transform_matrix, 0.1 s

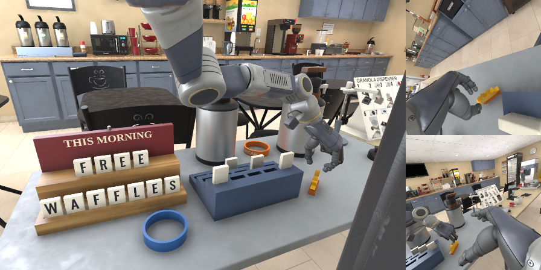R 299 -306 1049, 52 62 -58, 85 -45 28, 96, tips 15 -12 123, 21 106 124, 4 106 125, -13 107 122, -28 104 102. L 507 -142 839, 27 -2 -96, 40 91 9, 29, tips 15 -24 124, 23 -69 126, 6 -69 125, -10 -40 66, -21 -39 60. Base. Camera -141 107 1173, 91 14 -39, 16 -99 2
right matrix: 0.087 0.847 0.525 0.299 0.638 -0.452 0.623 -0.306 0.765 0.280 -0.580 1.049; gripper: 0.096; thumb: 0.015 -0.012 0.123; index: 0.021 0.106 0.124; middle: 0.004 0.106 0.125; ring: -0.013 0.107 0.122; little: -0.028 0.104 0.102
left matrix: -0.875 0.399 0.273 0.507 0.408 0.913 -0.023 -0.142 -0.259 0.091 -0.962 0.839; gripper: 0.029; thumb: 0.015 -0.024 0.124; index: 0.023 -0.069 0.126; middle: 0.006 -0.069 0.125; ring: -0.010 -0.040 0.066; little: -0.021 -0.039 0.060
base: 0.000 0.000 0.000

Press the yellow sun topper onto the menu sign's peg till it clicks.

right matrix: 0.087 0.846 0.525 0.298 0.639 -0.452 0.622 -0.306 0.764 0.282 -0.580 1.049
left matrix: -0.875 0.399 0.273 0.506 0.408 0.912 -0.023 -0.143 -0.259 0.091 -0.962 0.816; gripper: 0.030; middle: 0.006 -0.068 0.125; ring: -0.010 -0.040 0.065; little: -0.021 -0.039 0.059
